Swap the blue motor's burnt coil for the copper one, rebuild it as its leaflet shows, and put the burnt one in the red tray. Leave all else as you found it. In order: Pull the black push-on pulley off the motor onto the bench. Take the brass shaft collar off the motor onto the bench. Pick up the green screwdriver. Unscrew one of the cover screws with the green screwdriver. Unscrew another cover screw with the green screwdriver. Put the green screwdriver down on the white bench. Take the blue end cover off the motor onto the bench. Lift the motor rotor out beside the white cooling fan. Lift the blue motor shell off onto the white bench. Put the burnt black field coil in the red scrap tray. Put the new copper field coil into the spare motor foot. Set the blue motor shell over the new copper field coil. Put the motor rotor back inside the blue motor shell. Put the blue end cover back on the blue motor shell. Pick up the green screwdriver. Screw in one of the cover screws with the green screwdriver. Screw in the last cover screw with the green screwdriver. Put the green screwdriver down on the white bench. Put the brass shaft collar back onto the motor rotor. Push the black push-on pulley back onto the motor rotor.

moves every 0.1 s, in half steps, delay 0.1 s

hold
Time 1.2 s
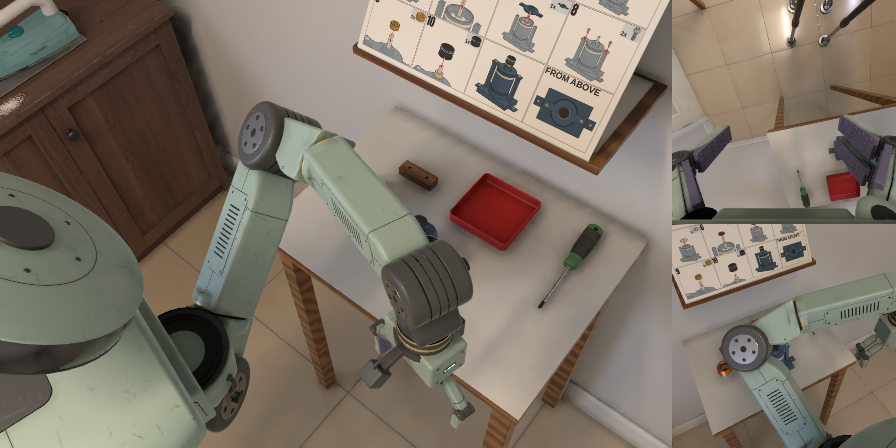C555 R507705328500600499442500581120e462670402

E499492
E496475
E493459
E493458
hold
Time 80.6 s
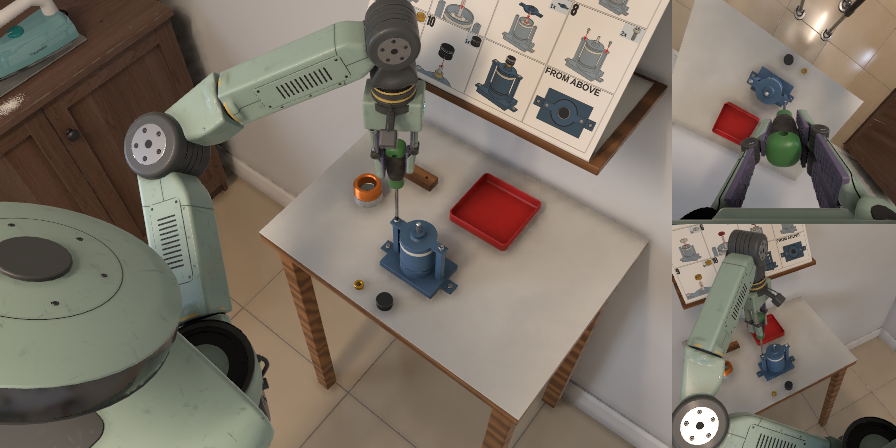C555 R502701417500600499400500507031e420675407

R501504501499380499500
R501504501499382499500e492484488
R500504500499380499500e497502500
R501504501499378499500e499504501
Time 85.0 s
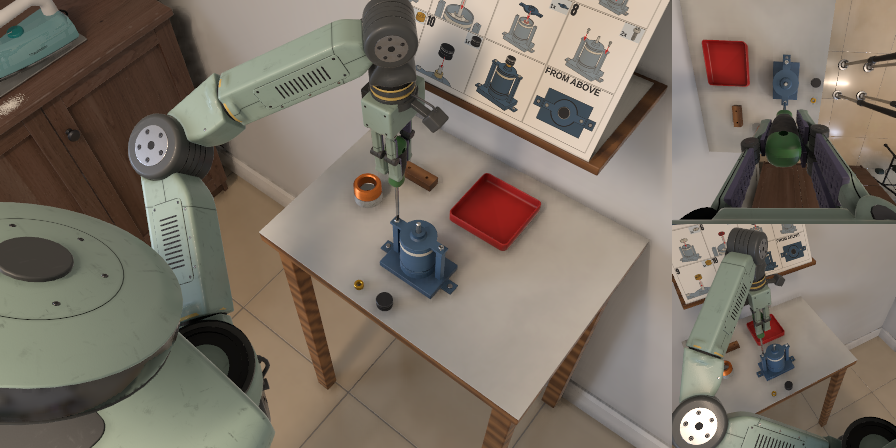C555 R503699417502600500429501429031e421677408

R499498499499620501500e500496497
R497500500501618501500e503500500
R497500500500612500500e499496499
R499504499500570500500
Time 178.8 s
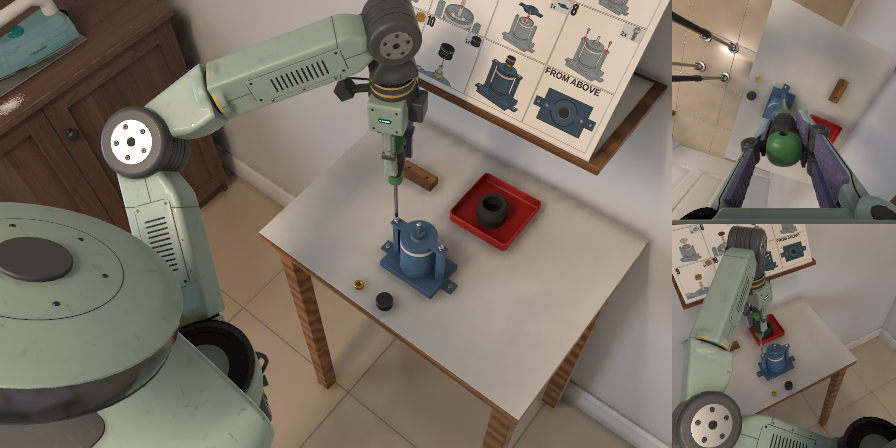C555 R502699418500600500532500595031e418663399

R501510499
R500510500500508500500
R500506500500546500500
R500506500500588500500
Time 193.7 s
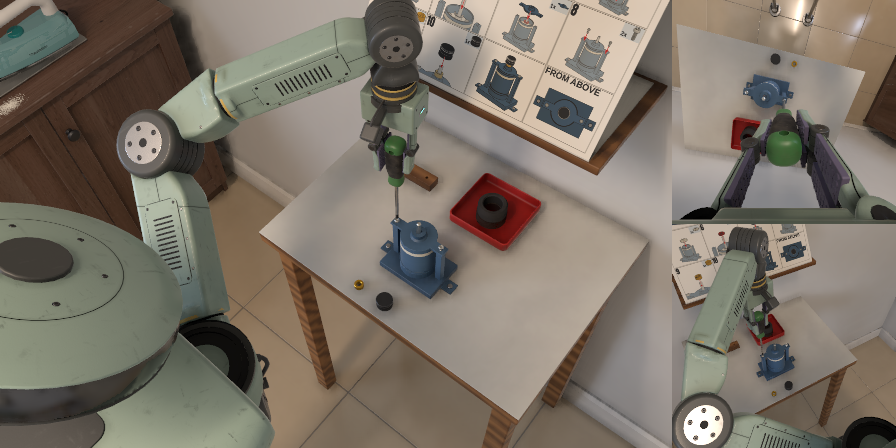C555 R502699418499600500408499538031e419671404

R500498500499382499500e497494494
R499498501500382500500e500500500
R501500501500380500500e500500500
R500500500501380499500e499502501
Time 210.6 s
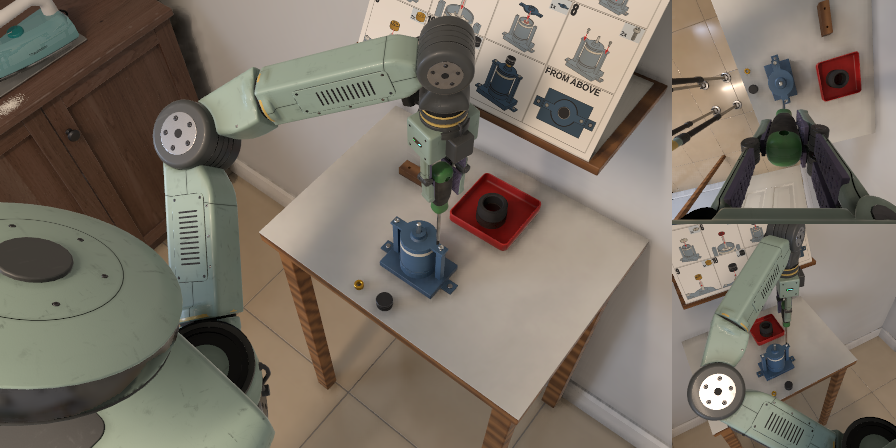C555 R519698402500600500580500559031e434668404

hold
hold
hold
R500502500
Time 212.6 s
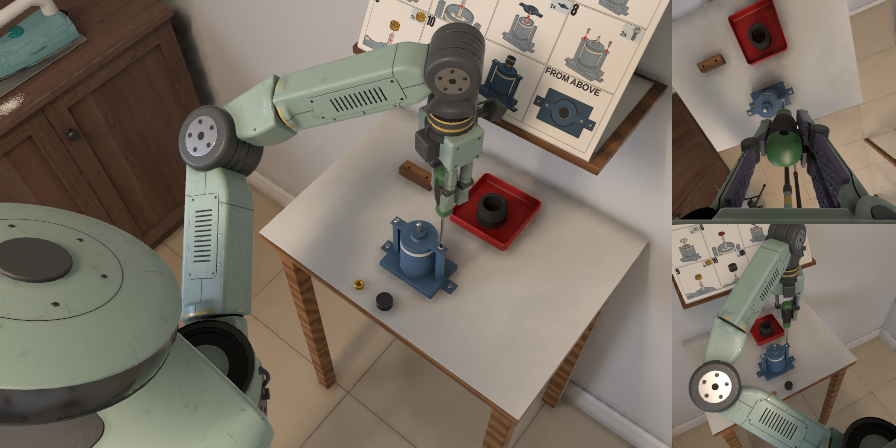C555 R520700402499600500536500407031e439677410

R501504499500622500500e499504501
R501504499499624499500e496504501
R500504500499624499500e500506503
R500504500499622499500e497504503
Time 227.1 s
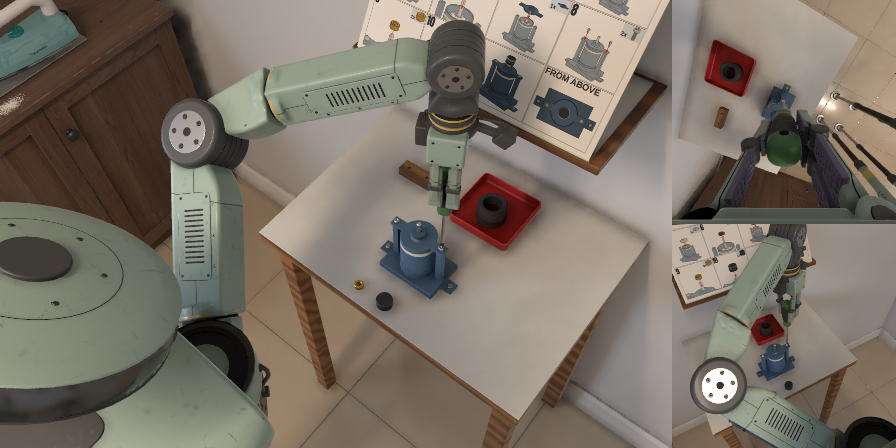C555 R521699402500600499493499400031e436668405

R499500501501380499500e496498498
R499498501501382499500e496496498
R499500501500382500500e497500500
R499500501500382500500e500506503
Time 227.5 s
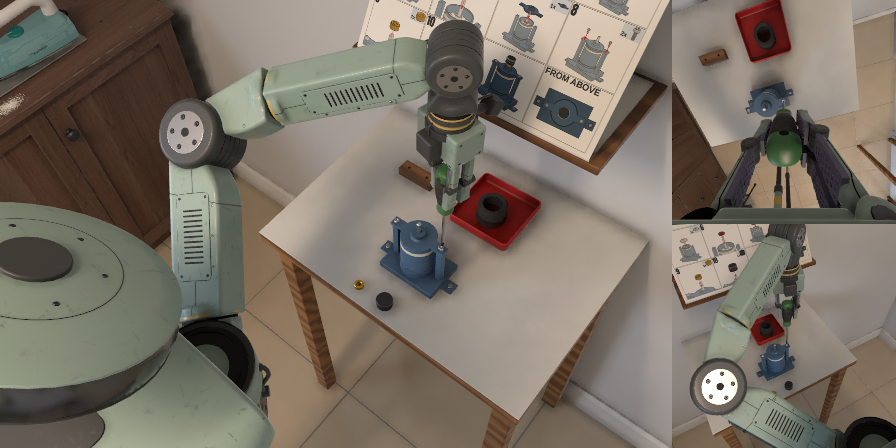C555 R520699402500600500571500429031e435668405

R499500501500380500500e499502501
R497498500501380499500e496498498
R497500500501388499500e498506504
R500504500500430500500e502514509
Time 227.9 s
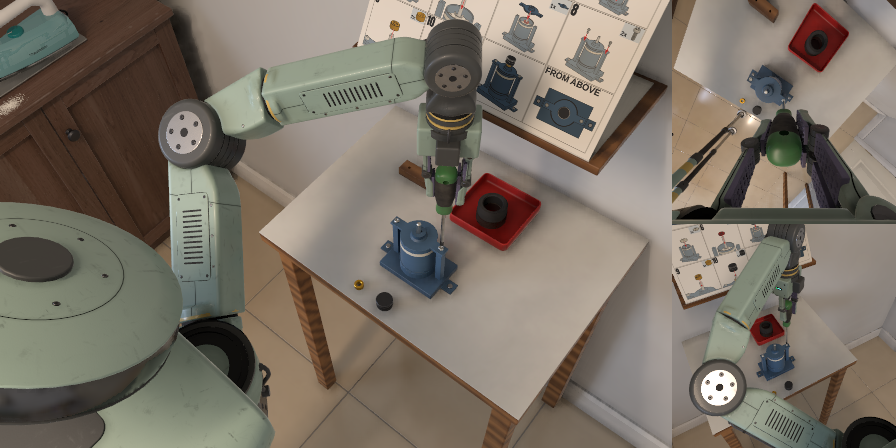C555 R520699402501600500600499506031e435669405

R500508500497472500500
R500510500
R500508500500508500500
R501506499501548499500
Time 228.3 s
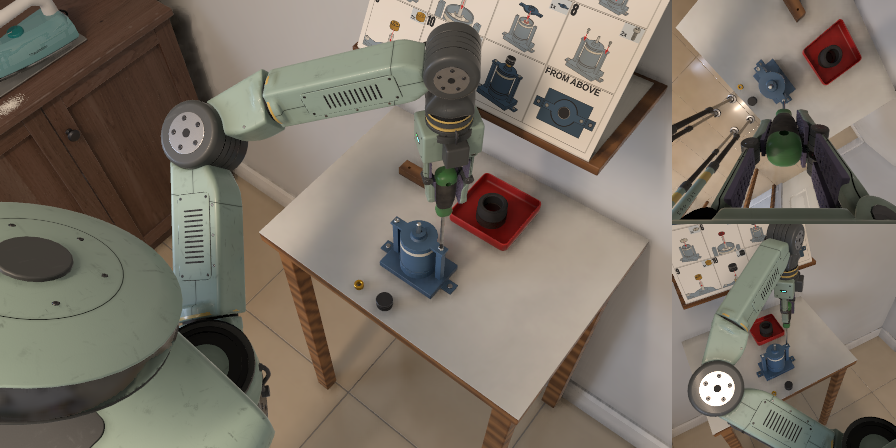C555 R520701402500600499598500518031e435670406

R503504500500592500500e511528515
R503504500500614500500
R503504500499620499500e515534516
R503504500499620499500e507520510
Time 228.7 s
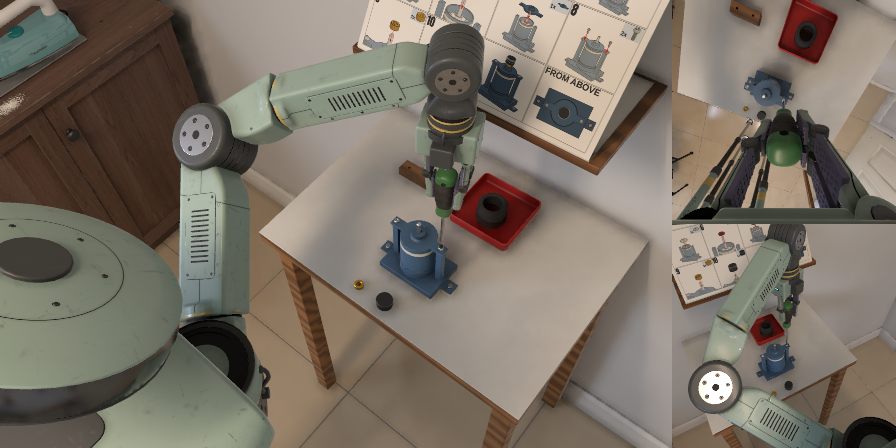C555 R520701402500600500585500447031e438676409

R503504500499622499500e501508504
R503504500499622499500e503506503
R501504499499622499500e500502500
R501504499500618500500e501504501
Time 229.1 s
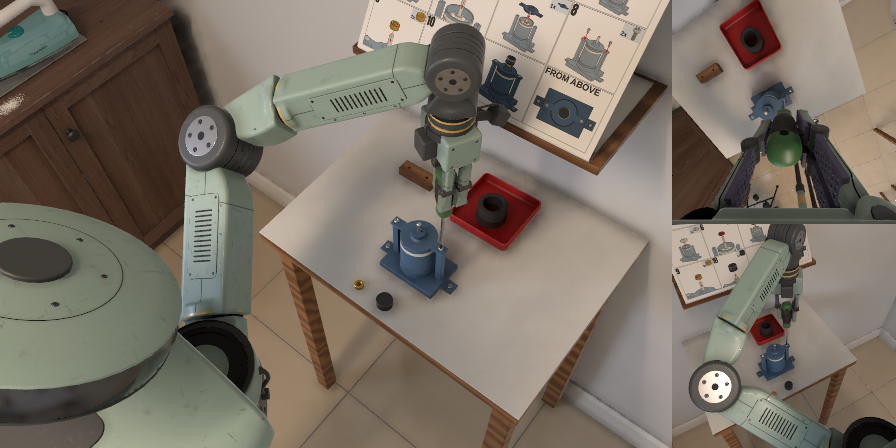C555 R520701402499600499525500403031e439677410

R501504499499620499500e499502501
R501504499499620499500e500504503
R501504499499622499500e499504501
R501504499500622500500e494498500
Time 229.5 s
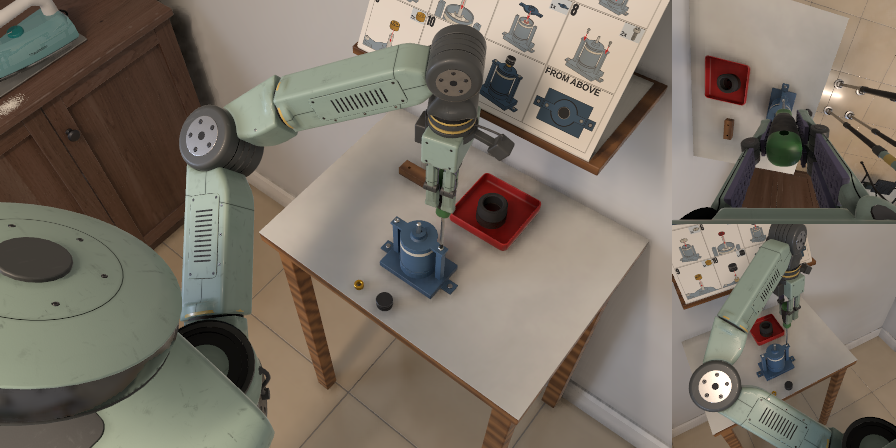C555 R520701402499600500435499424031e439677410

R500504500500620500500e496502501
R500504500499622499500e494504503
R500504503497622500500e496504501
R501504501500620500500e497506503
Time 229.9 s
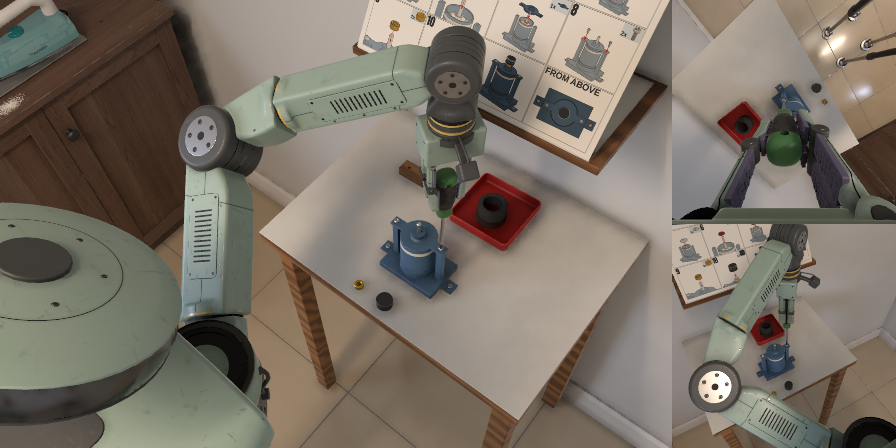C555 R520701402499600500400499500031e439677410

R500504500500618500500e496502501
R501504501500618500500e493498498
R500504503499622499500e493502501
R500504503499622499500
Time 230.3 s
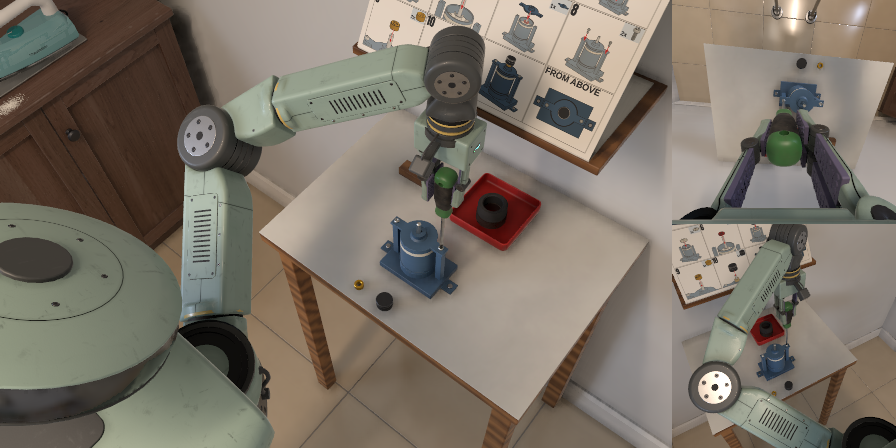C555 R520701402499600500434499575031e438677410

R501504501500612500500e507524510
R501504501500572500500
hold
R500504500500506497500
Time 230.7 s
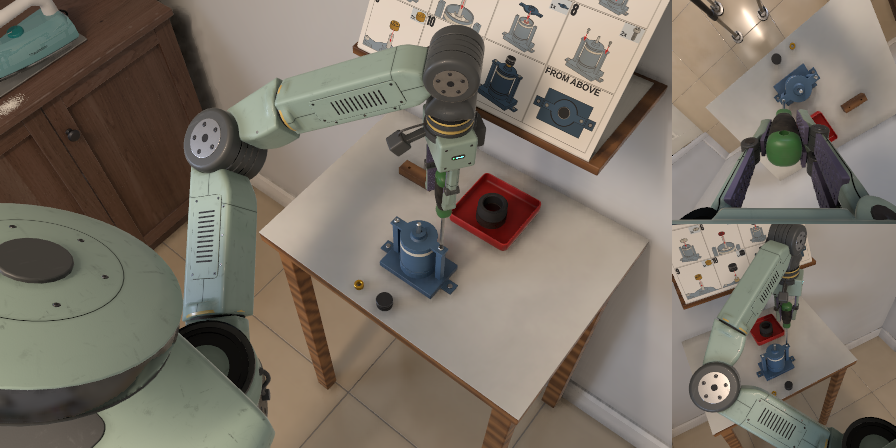C555 R520701402500600500481500598031e440680411

hold
hold
R501496501
R501490501500492500500
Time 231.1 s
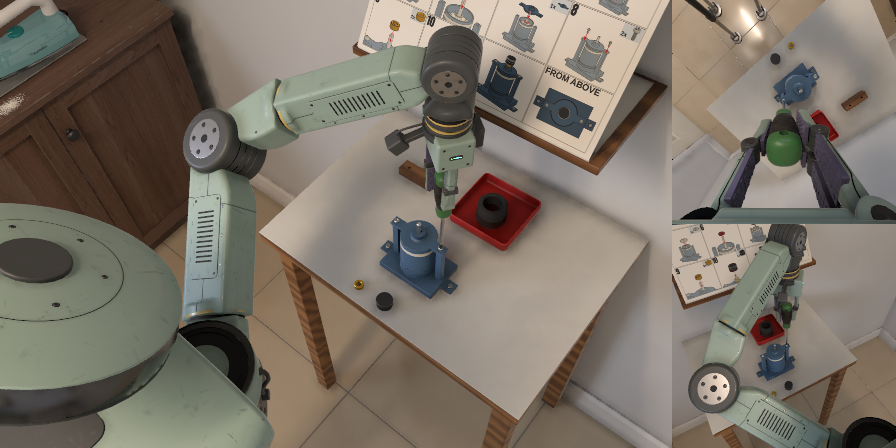C555 R520701402500600500482500598031e440680411

R501488499501452499500e489472488
R499494496501410499500e480458480
R499498496500386497500
R501500499499384499500
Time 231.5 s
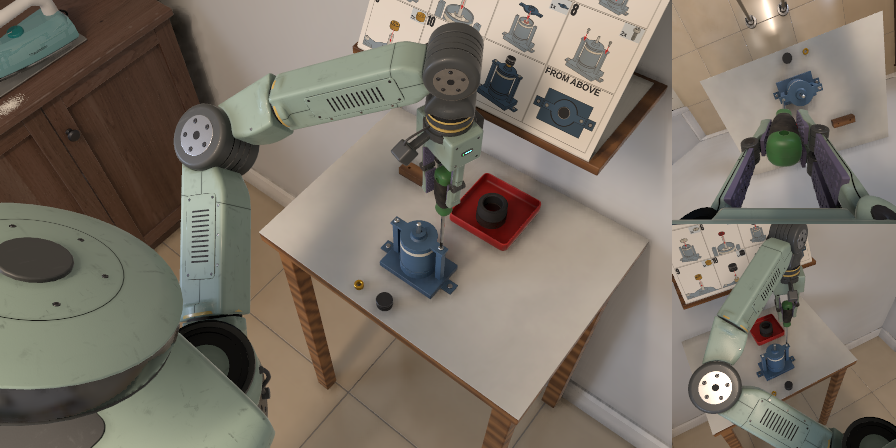C555 R520699401500600501434499575031e437673408

R503500500499382499500
R501500499500382500500e494476487
R501498499501380499500e501496499
R503500500501380499500e504508504
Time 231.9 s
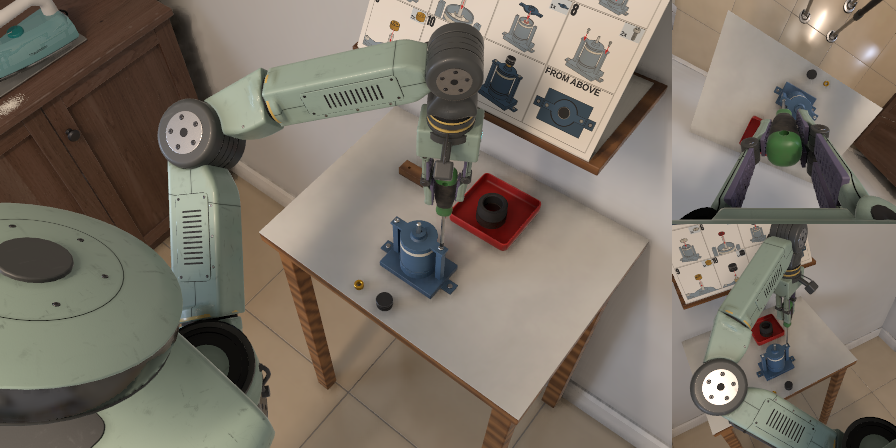C555 R520699401499600500401499511031e435668404

R501500501499380499500e503502500
R501500501499382499500e501500501
R501498501500380500500e503504503
R501500501500382500500e500496497
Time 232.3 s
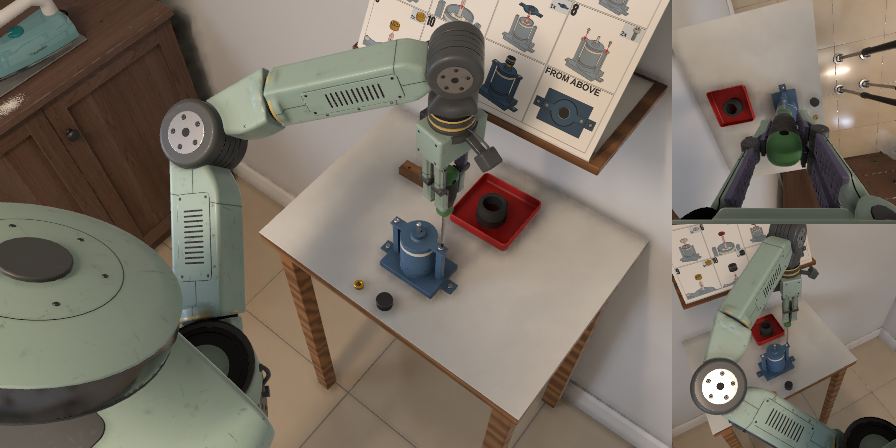C555 R520699401499600500435499424031e436668405

R501500501501382499500e499498499
R500498503501378499500e499502501
R499500501500382500500e499502501
R500500503500382500500e499502501
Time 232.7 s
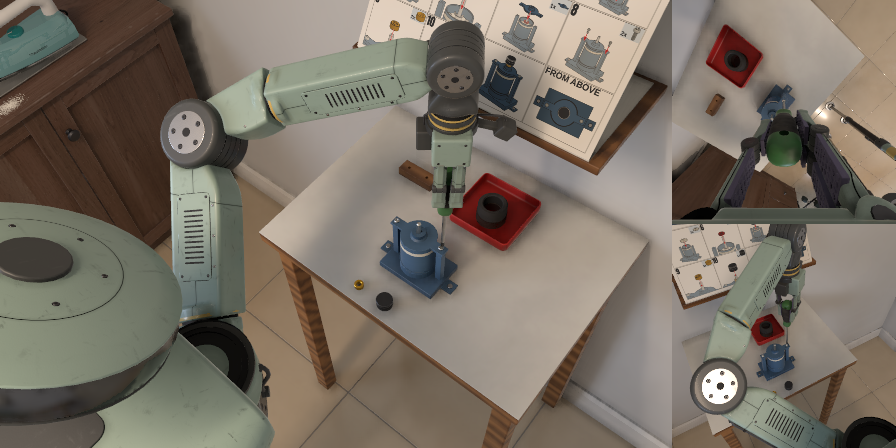C555 R521700402500600499515499401031e436668405

R500498500501382499500e500504503
R500498500501380499500e495496497
R499500501500382500500e495498497
R497500503499382499500e499502501
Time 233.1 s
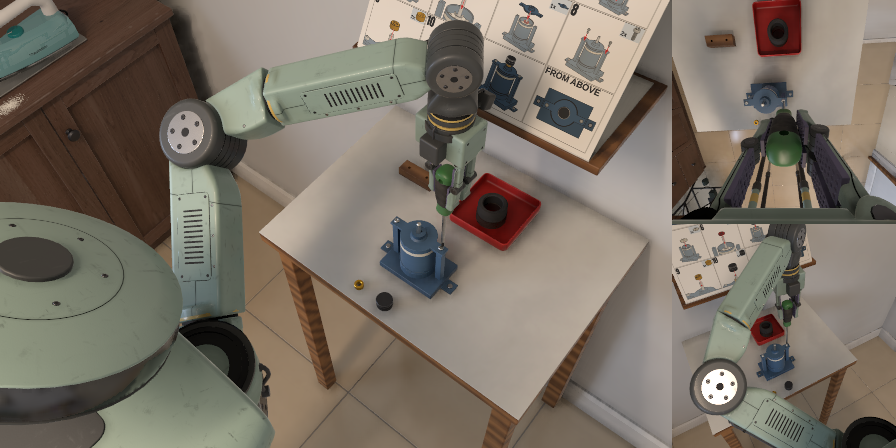C555 R520699402500600500585500447031e435668405

R499500501499382499500e496500501
R497500500500388500500e499502501
R499504499500430500500
R500508500
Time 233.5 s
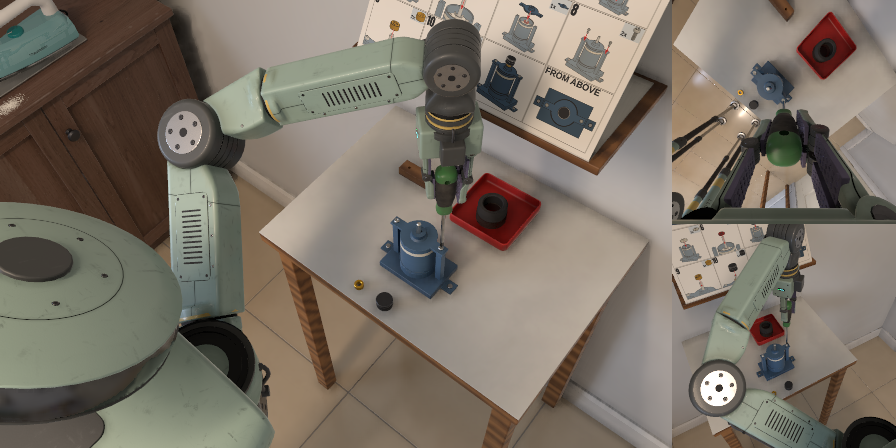C555 R520700402501600500599499516031e435669405

R500508500500496500500
R500508500500508500500e502512509
R501508499500548500500e509528516
R503506500500590500500e512532519
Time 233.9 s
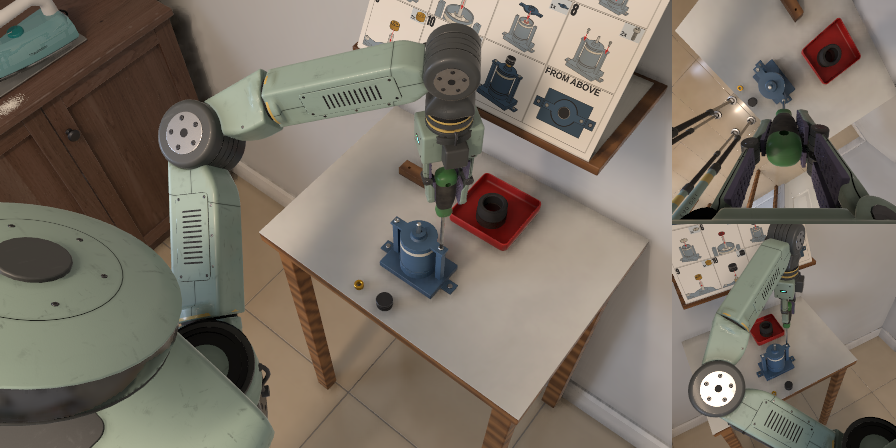C555 R520701402500600500599500513031e435669405

R503504500500614500500
R503504500499620499500
R503504500499620499500e509524510
R503504500499620499500e505514506
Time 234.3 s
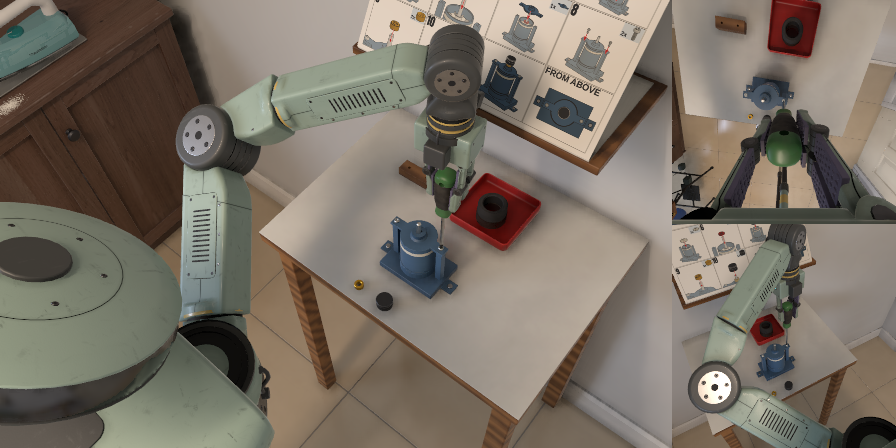C555 R520701402500600500579500438031e438676409

R503504500499620499500e499504501
R501504499500620500500e500506503
R501504499499620499500e499504501
R501504499500624500500e496496498
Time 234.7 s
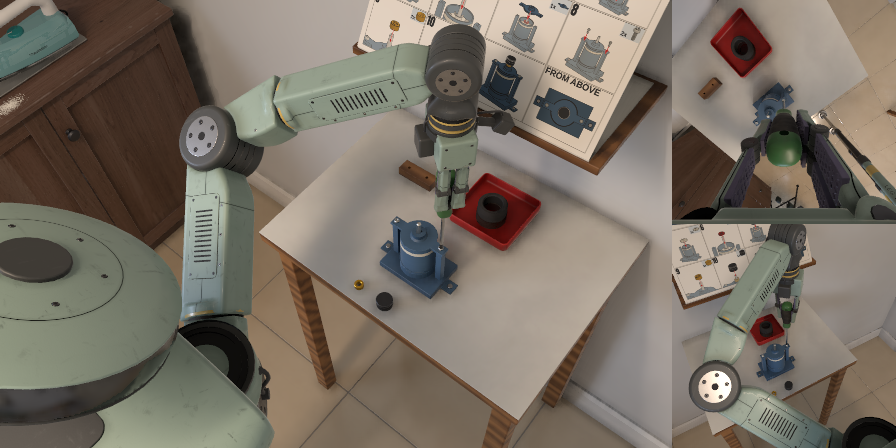C555 R520701402499600500504500400031e439677410

R501504499497620500500e499502501
R500504500499618499500e496502501
R500504500499620499500e499502501
R500504500500620500500e499504501
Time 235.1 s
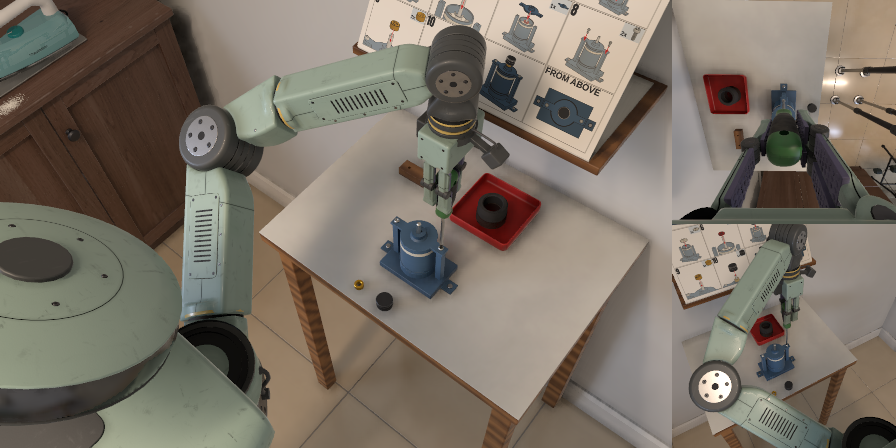C555 R520701402499600500421499439031e439677410

R500504500500620500500e497500500
R501504501500620500500e500508503
R500504503500620500500e496502501
R501504501500620500500e493496498
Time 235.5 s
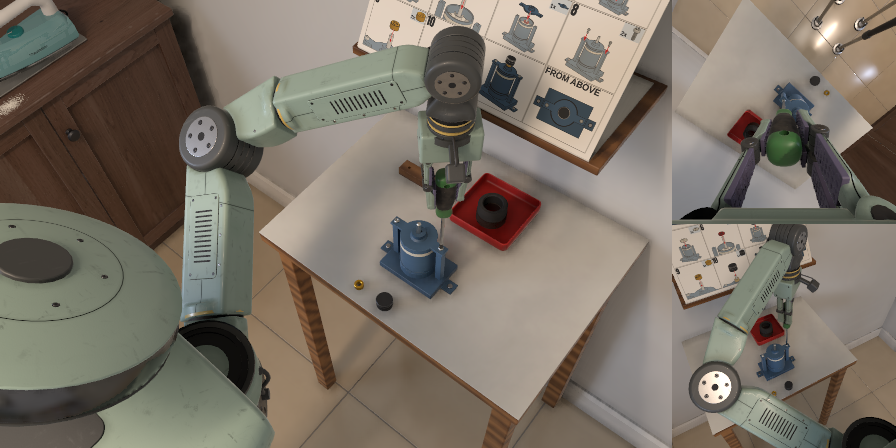C555 R520701401499600500401499510031e439677410

R500504503500620500500e493502501
R500504503500620500500e493500501
R500504503500620500500e500512506
R501504501500614500500
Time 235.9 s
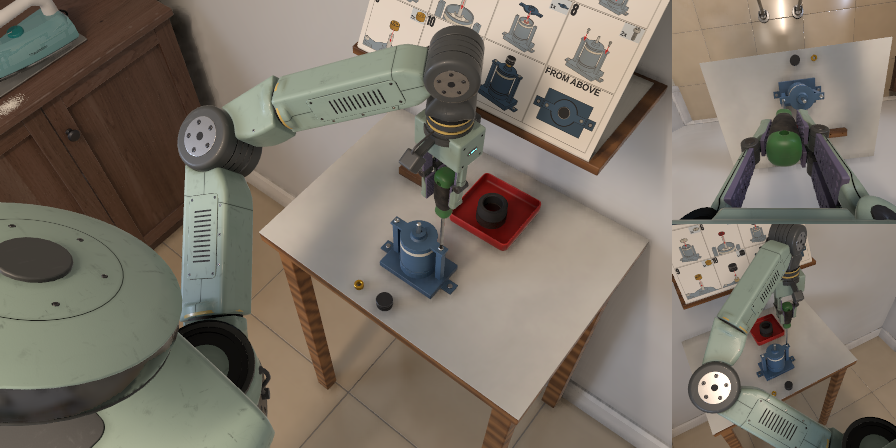C555 R520701402499600500451500587031e439677410

R501504501501574499500
R501504501499530499500
hold
hold
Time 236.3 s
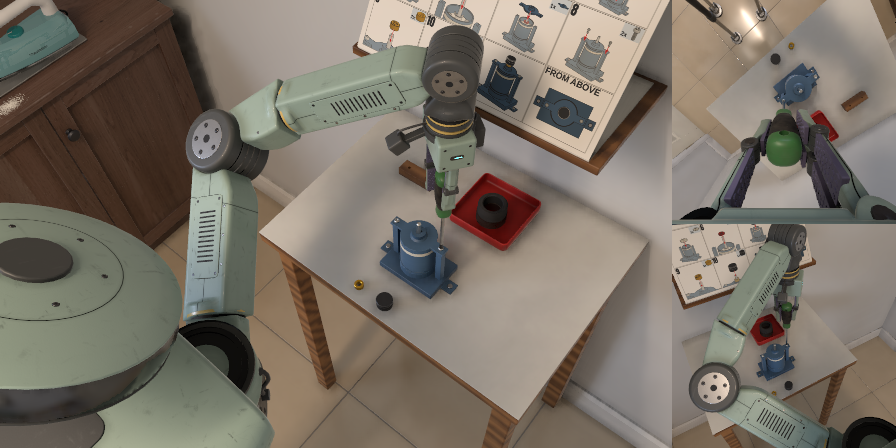C555 R520701402500600500482500598031e440681411

R501496501501500499500
R500490500501492499500
R500488497501456499500
R499494496501418499500e483462483
R500498497500396500500
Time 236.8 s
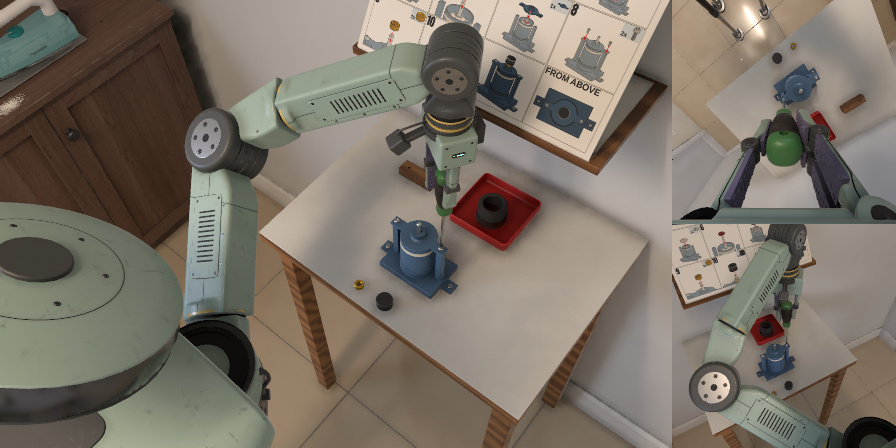C555 R520700402500600501463499593031e439677410

R501500499499390499500
R501500499500392497500e480454475
R500500500501392499500e485468481
R500498500500392500500e495482488
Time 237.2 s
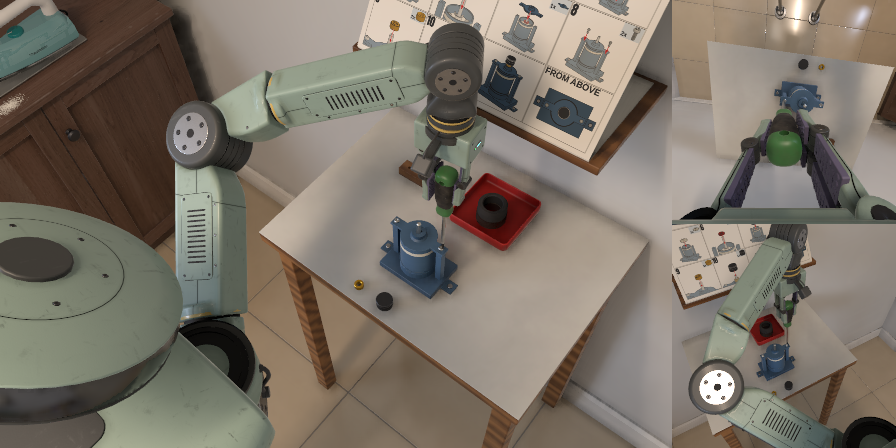C555 R520700401500600501408499539031e435668405

R503500500499392499500e501500499
R503500500500392497500e504508504
R501500501501394499500e503502503
R501498501500392500500e503502503
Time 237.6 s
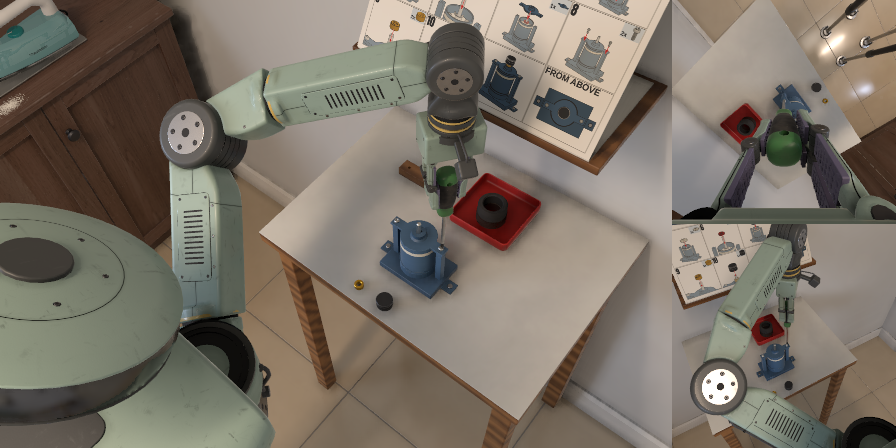C555 R520700401500600500404500472031e436669405

R501498501500388500500e501498499
R501500501500390500500e500502500
R501500501500392500500e500502500
R500500500501392499500e497498500
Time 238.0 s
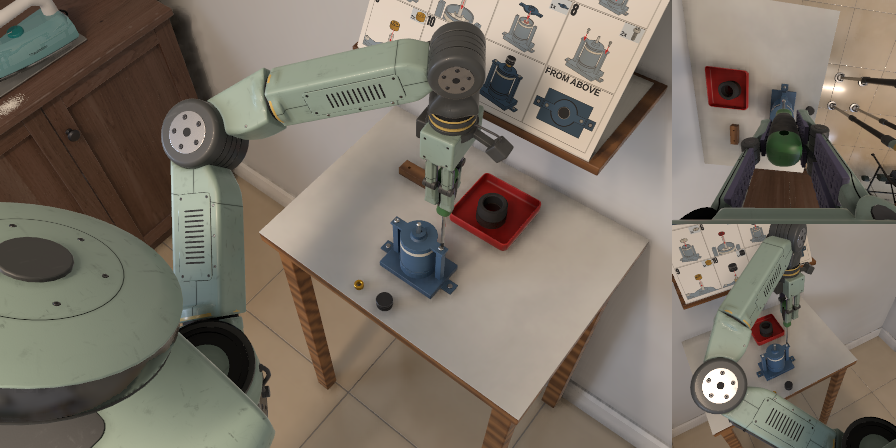C555 R521700402499600500452499412031e436668405

R500500500501398499500e500504503
R499502501500436500500
R501508501500476500500e500512506
R500510500
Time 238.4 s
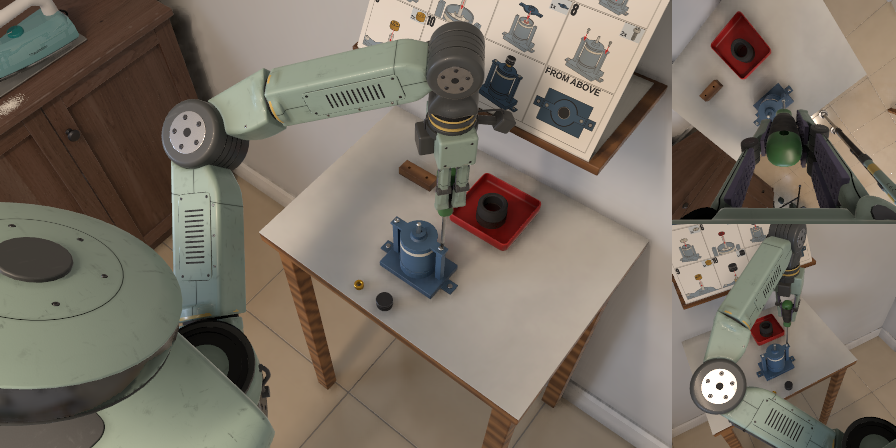C555 R521700402500600500516500401031e436669405

R500508500500506500500
R500506500499536499500
R501504499499568499500
R501504499500586500500e506522513
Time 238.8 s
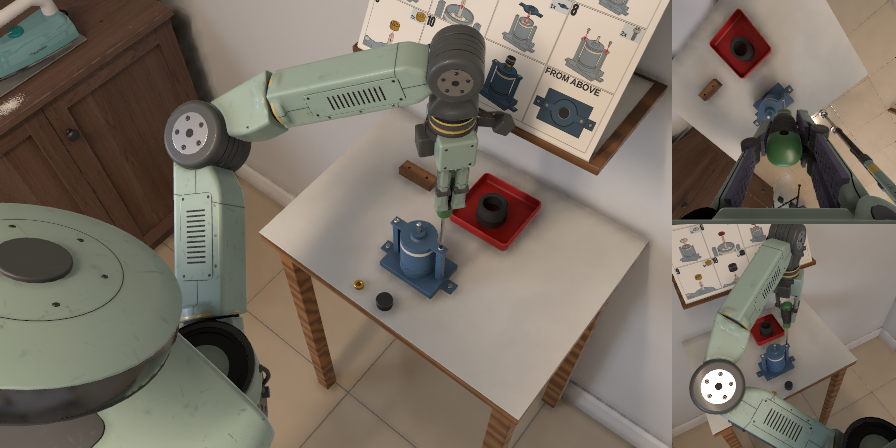C555 R520701402499600500502500400031e437673408

R501504499500590500500
R501504499499590499500
R500504500499584499500e507524510
R500504500499556499500
